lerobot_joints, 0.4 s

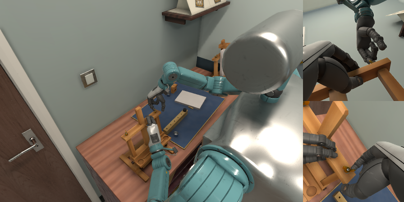R joints 53 19 -47 104 42 -100 37, 463 -74 1080, -24 -2 -97, 92 32 -24, 21, tips 15 24 124, 14 76 126, 7 43 74. L joints 17 19 -59 87 -125 -48 149, 462 -5 1050, 85 -51 -15, -17 -1 -98, 7, tips 15 -37 123, 22 -59 126, 7 -59 125. Torso joints 437. Base. Camera -5 418 1696, 56 -53 -64, -72 -69 -6
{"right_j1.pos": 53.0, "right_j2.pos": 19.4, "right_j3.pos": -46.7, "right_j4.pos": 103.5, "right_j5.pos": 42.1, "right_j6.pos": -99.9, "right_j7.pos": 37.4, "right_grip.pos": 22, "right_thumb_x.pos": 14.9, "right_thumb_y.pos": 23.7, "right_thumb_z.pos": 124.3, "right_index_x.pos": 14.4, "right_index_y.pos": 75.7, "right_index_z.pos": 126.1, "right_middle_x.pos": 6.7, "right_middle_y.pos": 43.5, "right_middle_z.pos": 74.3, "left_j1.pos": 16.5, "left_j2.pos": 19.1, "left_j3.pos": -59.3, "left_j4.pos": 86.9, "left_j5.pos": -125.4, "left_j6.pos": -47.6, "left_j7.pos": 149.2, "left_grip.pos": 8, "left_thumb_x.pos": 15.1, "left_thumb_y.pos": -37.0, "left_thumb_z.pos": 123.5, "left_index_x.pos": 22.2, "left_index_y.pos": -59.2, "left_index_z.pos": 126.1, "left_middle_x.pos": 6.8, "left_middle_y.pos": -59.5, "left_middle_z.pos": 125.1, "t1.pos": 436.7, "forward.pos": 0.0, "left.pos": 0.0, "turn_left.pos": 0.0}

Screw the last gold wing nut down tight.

{"right_j1.pos": 52.7, "right_j2.pos": 20.4, "right_j3.pos": -46.0, "right_j4.pos": 104.0, "right_j5.pos": 43.7, "right_j6.pos": -100.1, "right_j7.pos": 35.9, "right_grip.pos": 6, "right_thumb_x.pos": 15.1, "right_thumb_y.pos": 24.2, "right_thumb_z.pos": 124.3, "right_index_x.pos": 15.6, "right_index_y.pos": 58.0, "right_index_z.pos": 123.0, "right_middle_x.pos": 6.7, "right_middle_y.pos": 43.5, "right_middle_z.pos": 74.4, "left_j1.pos": 16.6, "left_j2.pos": 19.1, "left_j3.pos": -59.3, "left_j4.pos": 86.0, "left_j5.pos": -125.1, "left_j6.pos": -47.5, "left_j7.pos": 149.4, "left_grip.pos": 0, "left_thumb_x.pos": 19.8, "left_thumb_y.pos": -62.0, "left_thumb_z.pos": 112.5, "left_index_x.pos": 19.1, "left_index_y.pos": -34.8, "left_index_z.pos": 114.8, "left_middle_x.pos": 5.1, "left_middle_y.pos": -42.7, "left_middle_z.pos": 116.2, "t1.pos": 436.4, "forward.pos": 0.0, "left.pos": 0.1, "turn_left.pos": 0.0}
